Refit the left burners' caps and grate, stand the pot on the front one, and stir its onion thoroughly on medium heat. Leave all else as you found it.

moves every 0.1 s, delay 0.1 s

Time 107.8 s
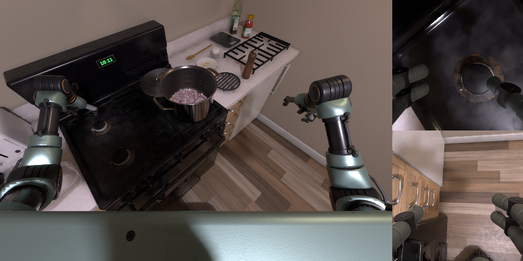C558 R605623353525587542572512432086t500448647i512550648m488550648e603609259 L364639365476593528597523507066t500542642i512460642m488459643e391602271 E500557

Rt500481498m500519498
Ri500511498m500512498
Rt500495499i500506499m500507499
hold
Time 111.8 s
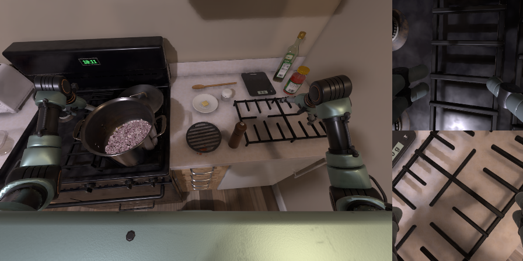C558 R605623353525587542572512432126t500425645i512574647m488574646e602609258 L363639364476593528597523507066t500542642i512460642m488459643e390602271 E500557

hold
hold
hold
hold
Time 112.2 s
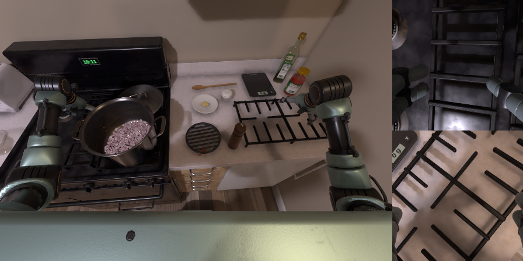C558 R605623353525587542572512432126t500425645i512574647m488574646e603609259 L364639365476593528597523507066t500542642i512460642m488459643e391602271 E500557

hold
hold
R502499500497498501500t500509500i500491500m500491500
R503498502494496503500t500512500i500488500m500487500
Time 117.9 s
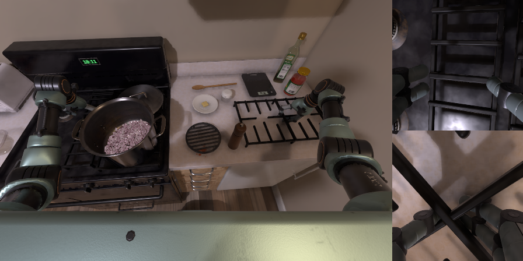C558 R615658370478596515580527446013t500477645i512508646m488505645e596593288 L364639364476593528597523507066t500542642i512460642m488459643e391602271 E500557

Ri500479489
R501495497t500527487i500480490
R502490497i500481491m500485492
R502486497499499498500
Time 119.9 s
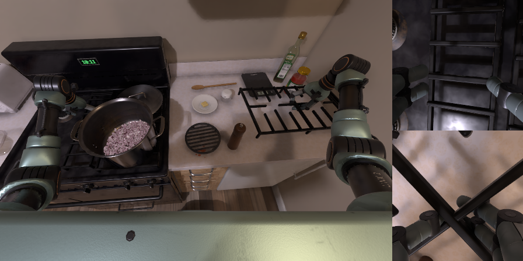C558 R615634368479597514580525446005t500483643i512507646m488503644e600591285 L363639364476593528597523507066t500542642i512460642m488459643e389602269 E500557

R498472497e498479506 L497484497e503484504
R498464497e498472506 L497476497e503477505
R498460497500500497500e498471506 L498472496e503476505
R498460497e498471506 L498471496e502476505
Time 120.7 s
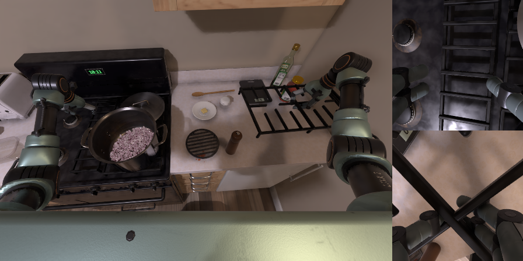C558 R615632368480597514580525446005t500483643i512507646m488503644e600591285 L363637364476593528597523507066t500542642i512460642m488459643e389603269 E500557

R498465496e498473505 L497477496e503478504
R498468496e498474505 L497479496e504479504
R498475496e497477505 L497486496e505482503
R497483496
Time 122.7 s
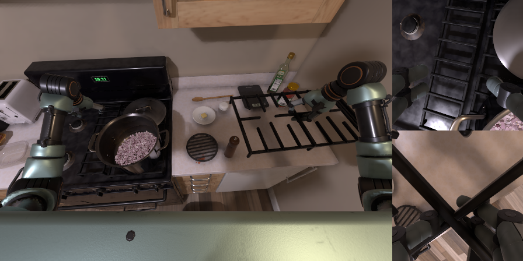C558 R598619342485597517581522446005t500483643i512507646m488503644e613597261 L377631358473591531595520524066t500542642i512460642m488459643e390607264 E500557

R500483498
hold
R498489496
hold
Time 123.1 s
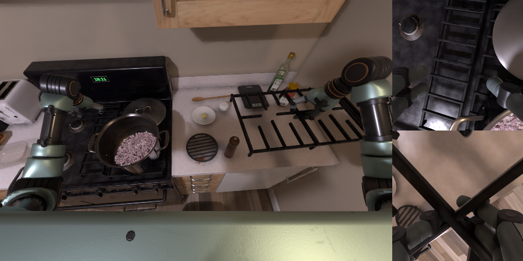C558 R598617342486597518581522446005t500483643i512507646m488503644e614596260 L377631357473591531595520524066t500542642i512460642m488459643e390607263 E500557

hold
hold
L496500497
L495500496
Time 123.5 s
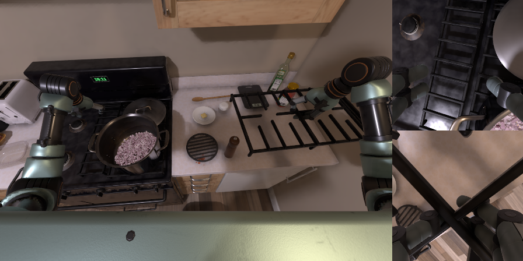C558 R598617342486597518581522446005t500483643i512507646m488503644e614596261 L377631357473591531595520524066t500542642i512460642m488459643e390606264 E500557

L494499496
hold
hold
hold
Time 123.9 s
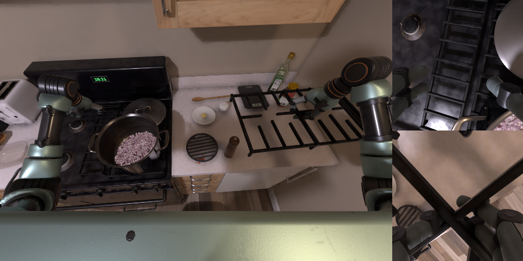C558 R598617342486597518581522446005t500483643i512507646m488503644e614596261 L376631357473591531595520524066t500542642i512460642m488459643e389606263 E500557

B500502501
B500507502
B500515504
L495500496501500499500 B499524507
L493501496 B499532510
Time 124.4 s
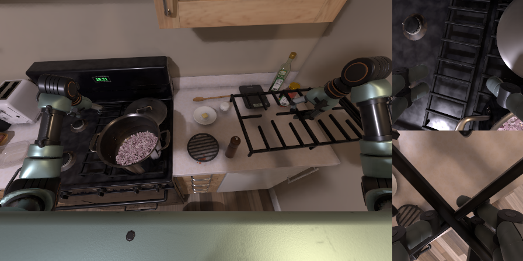C558 R597617342485597518581522446004t500484643i512507646m488503644e611596261 L375631357473591531595520524066t500542642i512460642m488459643e385606262 E500557

B498540512
B498546514
B498552516
B498559518
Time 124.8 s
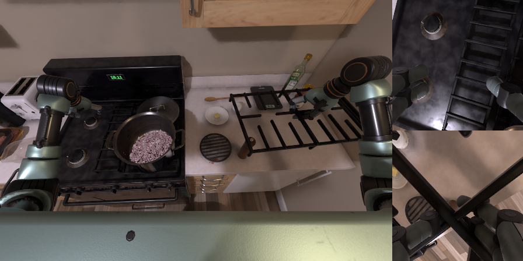C558 R597616342486597518581522446004t500484643i512507646m488503644e614596261 L375631357474591532595519524066t500542642i512460642m488459643e388606262 E500557

B498563519
B497568521
L495500497 B497571521
R496489495 B496574522
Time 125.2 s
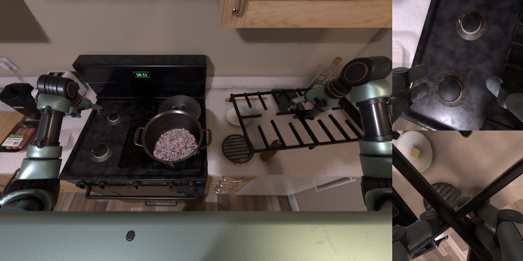C558 R597617342486597518581522446004t500484643i512507646m488503644e609596261 L375631357473591532595519524066t500542642i512460642m488459643e384606261 E500557

B496575523
B496574523
B497577524
B497575523
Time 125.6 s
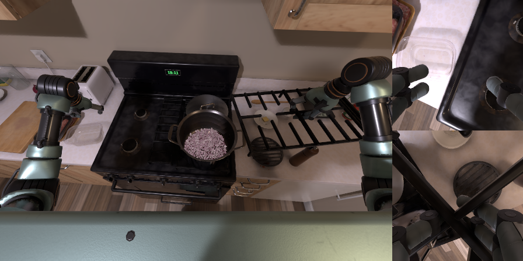C558 R598617342486597518581522446004t500484643i512507646m488503644e610596261 L376631357474591532595519524066t500542642i512460642m488459643e385606262 E500557

B497571522
B497570521
B497566520
B497560518
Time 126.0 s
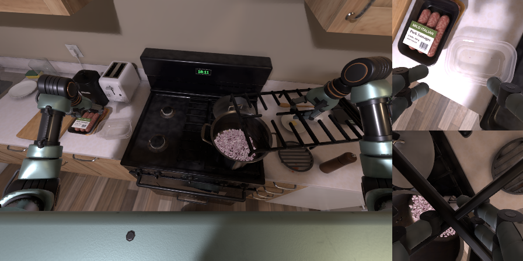C558 R598617342486597518581522446004t500484643i512507646m488503644e615596260 L376631357474591532595519524066t500542642i512460642m488459643e389606262 E500557

B498555517
B499548514
B499543513
B498535511
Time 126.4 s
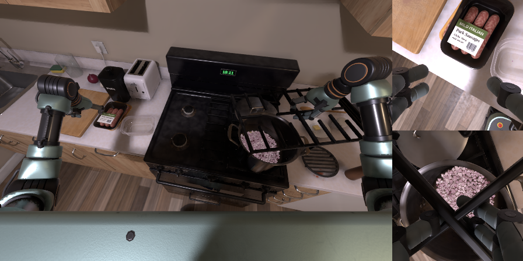C558 R598616342486597518581522446004t500484643i512507646m488503644e613596261 L376631357474591532595519524066t500542642i512460642m488459643e388606262 E500557

B499526508
B499519506
B500511503
B501507502
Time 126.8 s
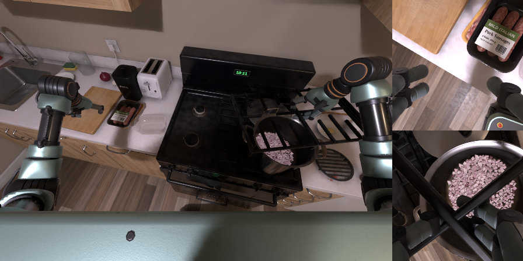C558 R598616342486597518581522446004t500484643i512507646m488503644e616596261 L376632357474591532595519524066t500542642i512460642m488459643e390606263 E500557

B504514504
B508528509
B512543513
B514552516
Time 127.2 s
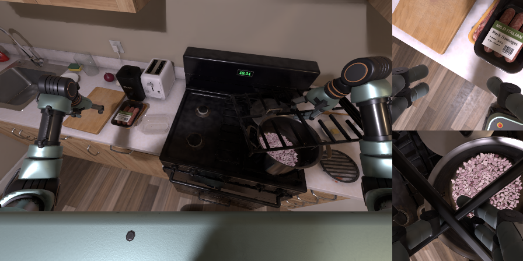C558 R597618343485597518581523446004t500484643i512507646m488503644e610596262 L375630358473591532595520524066t500542642i512460642m488459643e385606264 E500557

B515557517
B514553516
B511541513
B507526508
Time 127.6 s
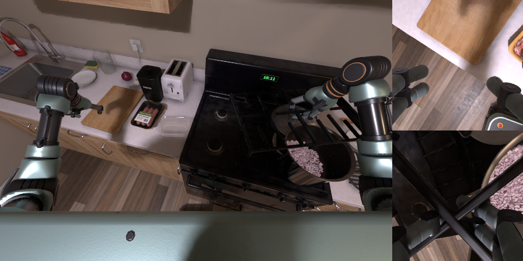C558 R598616342486597518581521446004t500484643i512507646m488503644e617596260 L376633357474591531595519524066t500542642i512460642m488459643e391606262 E500557

hold
hold
hold
hold
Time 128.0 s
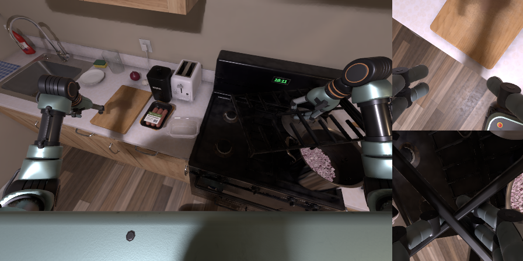C558 R599616342486597518581521446004t500484643i512507646m488503644e617595260 L377631357474591532595519524066t500542642i512460642m488459643e391606262 E500557

hold
hold
hold
hold
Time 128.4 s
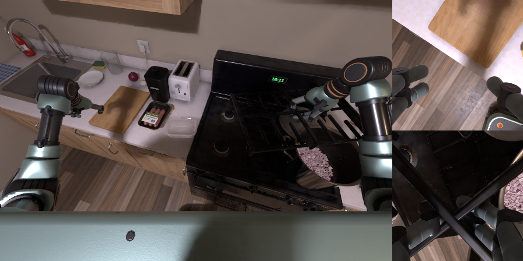C558 R597617342485597518581522446004t500484643i512507646m488503644e614596261 L375631357474591532595519524066t500542642i512460642m488459643e388606263 E500557

hold
hold
R503488494
R504483492
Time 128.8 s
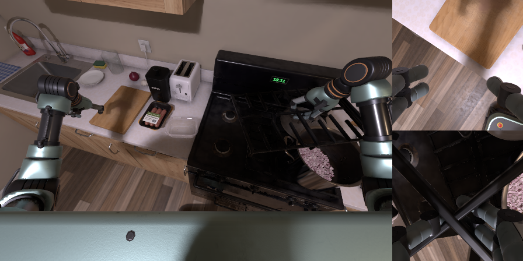C558 R598617342486597518581522446004t500484643i512507646m488503644e614596261 L376631357474591532595519524066t500542642i512460642m488459643e389606263 E500557

R509477488
R514474483
R514477480501500498500
R509482481501499498500
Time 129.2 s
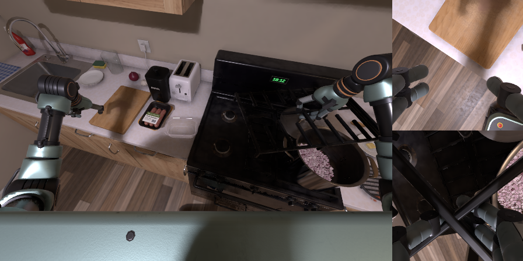C558 R602613339486597518581522446004t500484643i512507646m488503644e621589256 L376631357474591532595519524066t500542642i512460642m488459643e389606262 E500557

R496492490500493498500
R484500502500486498500
R475506509499482498500
R473506512499481498500
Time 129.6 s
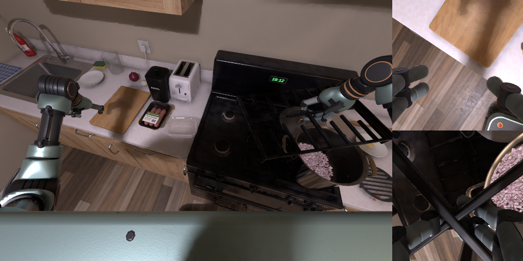C558 R602613338484597518586522453004t500484643i512507646m488503644e622587255 L375631358473591532595519524066t500542642i512460642m488459643e388606264 E500557

R472506511500481498500
R472506510500481498500
R470509510501481498500
R469511513502482498500
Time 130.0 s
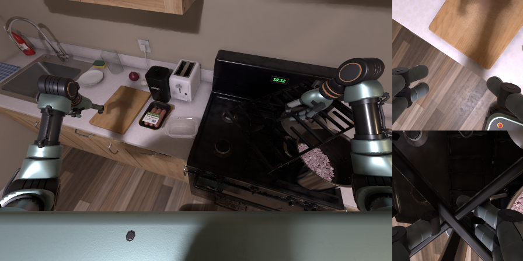C558 R591620343480597512596522480004t500484643i512507646m488503644e605602266 L376631357474591532595519524066t500542642i512460642m488459643e389606262 E500557

R473509512502486498500
R484499506501493498500
R495491500
hold
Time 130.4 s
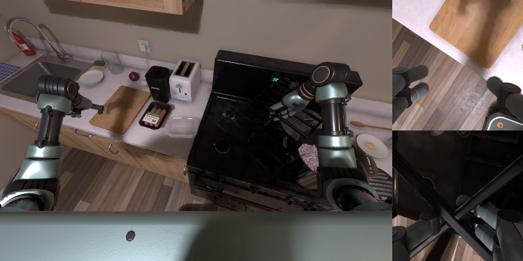C558 R583627348477597510597523497004t500484643i512507646m488503644e597607270 L376631357474591532595519524066t500542642i512460642m488459643e389606262 E500557

hold
hold
R495490499501499498500
R489492502
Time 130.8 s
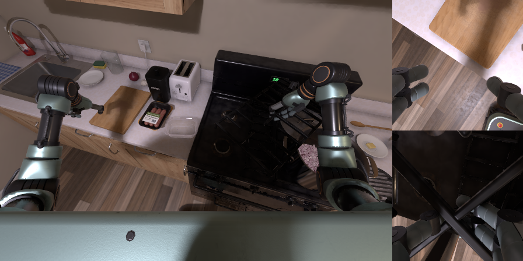C558 R583627348478597510597523496004t500484643i512507646m488503644e596607271 L376631357474591532595519524066t500542642i512460642m488459643e389606263 E500557

R480495506501498498500
R481495505501498498500
hold
R498489497
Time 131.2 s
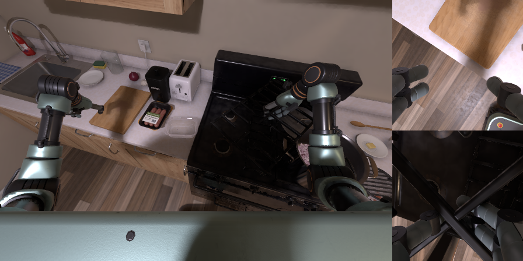C558 R577629351477597511597523499004t500484643i512507646m488503644e591609273 L376631357474591532595519524066t500542642i512460642m488459643e389606262 E500557

hold
hold
R496491498501499498500
R490493501501498498500
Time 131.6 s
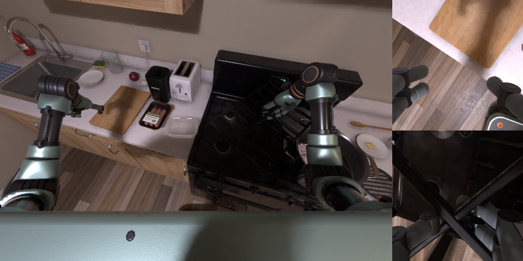C558 R577629351477597511597523499004t500484643i512507646m488503644e590609273 L376631357474591532595519524066t500542642i512460642m488459643e389606263 E500557

R481496505501497498500
R473498509501496497500
R464502511501494497500
R460506511500492497500
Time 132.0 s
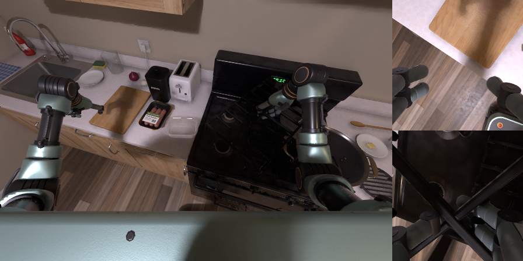C558 R571632354477597510597523503004t500484643i512507646m488503644e583611276 L376631357474591532595519524066t500542642i512460642m488459643e389606263 E500557

R458512509500489498500
R462515506501487498500
R473516500501484498500
R486514496501483498500
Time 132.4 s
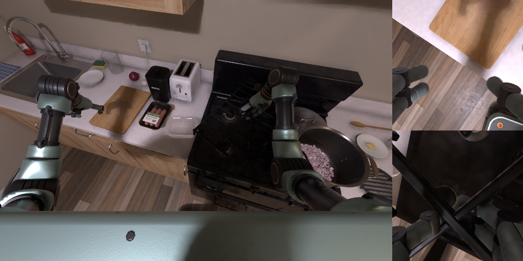C558 R556640358476597506596523516004t500484643i512507646m488503644e568613280 L376632357474591532595519524066t500542642i512460642m488459643e390606262 E500557

R499511493501482498500
R505507494501482498500
R504503501501484498500
R497501511502486498500
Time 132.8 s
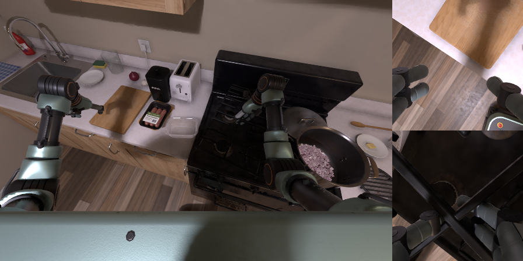C558 R553650357476597499589522539004t500484643i512507646m488503644e564613279 L376631357474591532595519524066t500542642i512460642m488459643e390606262 E500557

R484498523502492498500
R475496530
R471492530502500498500
R476490524
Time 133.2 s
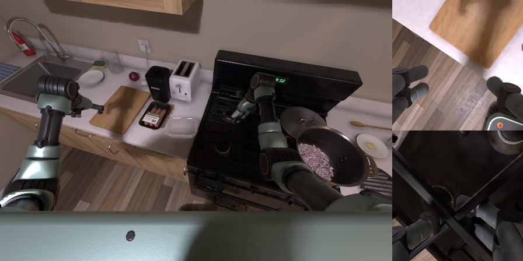C558 R548654365477597495583522550004t500484643i512507646m488503644e559607288 L376631357474591532595519524066t500542642i512460642m488459643e389606262 E500557

R483489515
R491488508
hold
R501486500
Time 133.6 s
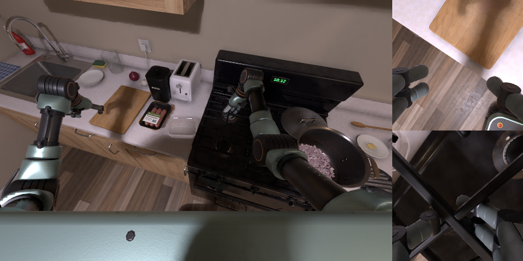C558 R540656373478597495584522550004t500484643i512507646m488503644e555600294 L376632356474591532595519524066t500542642i512460642m488459643e390606262 E500557

hold
hold
R500489499 L499499497
R500494499e500501503 L499503497e504506504
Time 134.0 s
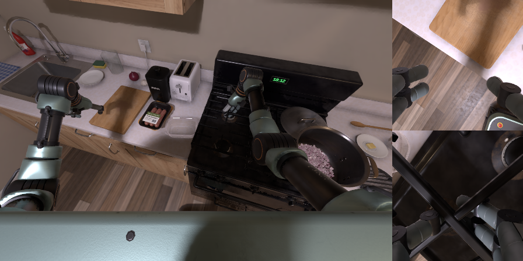C558 R540655373478597496584522550004t500484643i512507646m488503644e554600294 L376631357474591532595519524066t500542642i512460642m488459643e389606262 E500557

R500501498e500509503 L500511496e504514504
R501509498e500516503 L500519496e504521504
R501513498e500519503 L500522496e504524503
R501512499e501519503 L500521497e504523504
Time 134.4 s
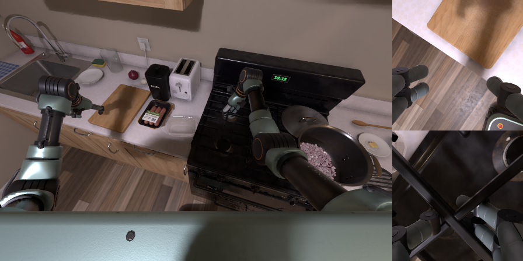C558 R540656373478597496584522550004t500484643i512507646m488503644e554600295 L376632357474591532595519524066t500542642i512460642m488459643e390606262 E500557

R500505499e500517503 L500515497e503521505
R500496498e500509503 L499506496e503512505
R500488498
hold
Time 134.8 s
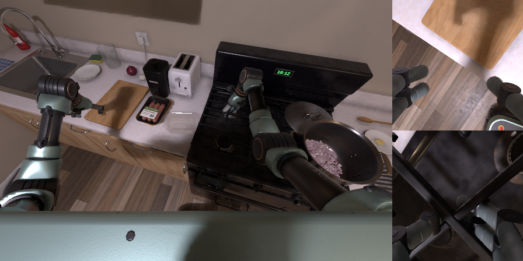C558 R540655373477597495584522550004t500484643i512507646m488503644e554600294 L376631356474591532595519524066t500542642i512460642m488459643e390606262 E500557

R501488498503500499500
hold
L500499497
R501493499504500499500
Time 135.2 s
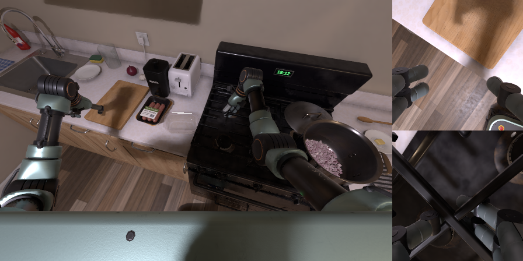C558 R540655373477597496584521550004t500484643i512507646m488503644e555600294 L376631357474591532595519524066t500542642i512460642m488459643e390606262 E500557

R501498498506499499500
R501508496507499500500
R501514497508500500500
R502518497506500500500
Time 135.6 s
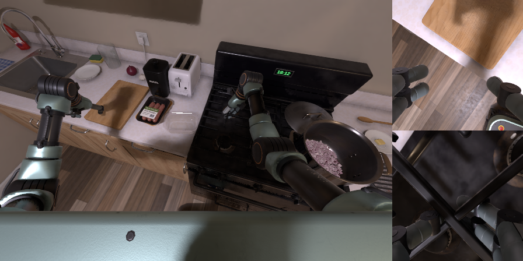C558 R540659373477597500583520552004t500484643i512507646m488503644e555603292 L376632357474591532595519524066t500542642i512460642m488459643e390606262 E500557

R501517498 L500498497
R501512499
R501505499
R502499499
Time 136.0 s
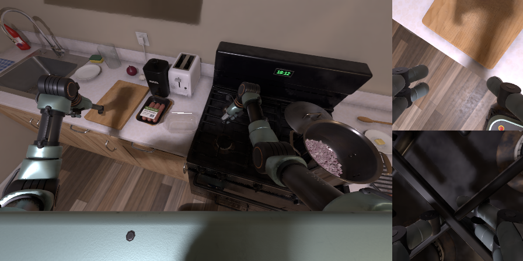C558 R540670373475597504583519552004t500484643i512507646m488503644e555605290 L376632357474591532595519524066t500542642i512460642m488459643e390606262 E500557

R503498498502500498500
R506496497502500496500
R510497496501500494500
R512499495
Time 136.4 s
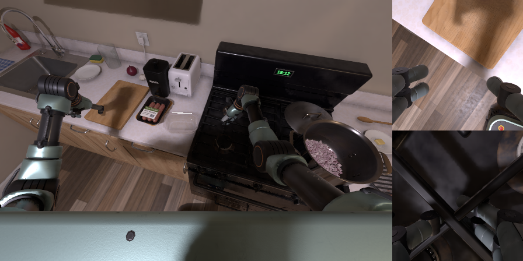C558 R541673374477597504583517553003t500485643i512507646m488503644e556604291 L376632357474591532595519524066t500542642i512460642m488459643e390606263 E500557

R512500495500500496500
R511495497
R510496496
R509497495
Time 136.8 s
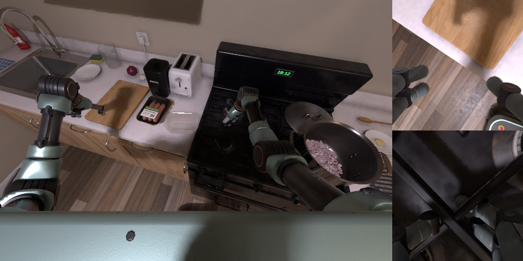C558 R544675373480598503584515553003t500484643i512505645m488502643e556604291 L376632357474591532595519524066t500542642i512460642m488459643e390606262 E500557

hold
hold
hold
Ri500480489m500483492
R508497495
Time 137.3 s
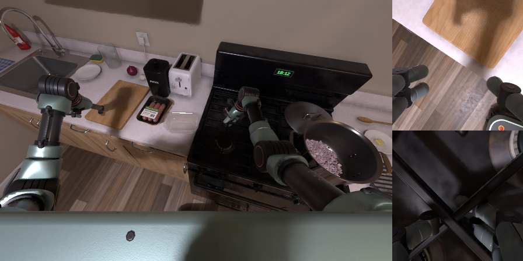C558 R545675373481598504584515553003t500484643i512505645m488502643e557604291 L376632357474591532595519524066t500542642i512460642m488459643e391606263 E500557

R509497494
R510497493
R509497494
R508497494
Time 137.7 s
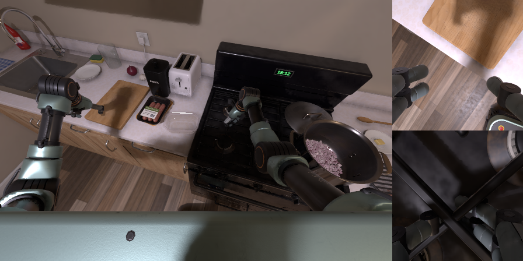C558 R546675372481598504584514553003t500484643i512505645m488502644e557605290 L377632357474591532595519524066t500542642i512460642m488459643e391606263 E500557

hold
hold
hold
R505503495499501501500t500518491i500485493m500487493
Rt500506498i500495498m500495498
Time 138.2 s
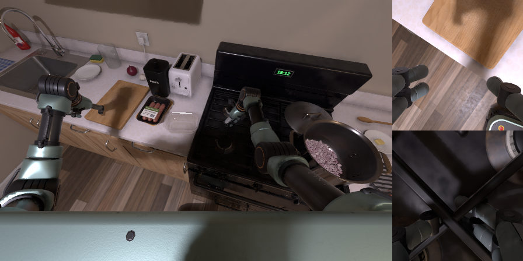C558 R546675372481598504584514553002t500484643i512505645m488502644e557605290 L376632357474591532595519524066t500542642i512460642m488459643e391606263 E500557

R504502495t500499500i500501500m500501500
R504501495500500499500t500499500i500503501m500503501
Rt500498500i500504500m500503500
R503500494t500498500i500504500m500504500
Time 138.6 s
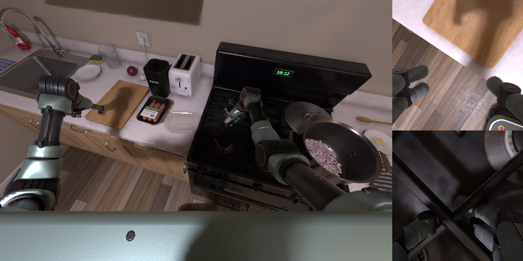C558 R546676373480598504584515552007t500480644i512506645m488503644e558604292 L376632357474591532595519524066t500542642i512460642m488459643e391606264 E500557

Rt500487500i500521500m500521501
R502499494t500476500i500527500m500527502
R502496495t500475500i500526500m500525502
R501492497t500490500i500513500m500515501
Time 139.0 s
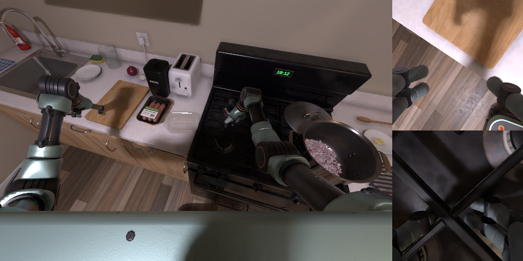C558 R547675373480598504584515552038t500467645i512523646m488520645e558605291 L376632358474591532595519524066t500542642i512460642m488459643e391606264 E500557

R501490498t500502501i500505501m500508501
R500490498t500508501
R501493498t500507501i500500501m500502500
Rt500504500
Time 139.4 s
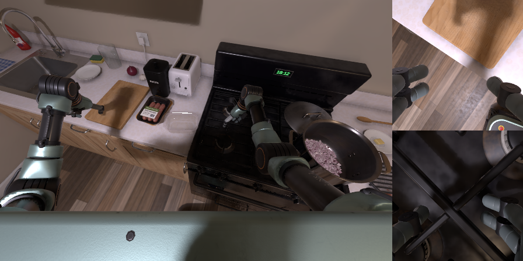C558 R547672372480598504584515552060t500459645i512537646m488535647e558606291 L376632358474591532595519524066t500542642i512460642m488459643e391606264 E500557

hold
hold
R500493499
R499485500
R499474500
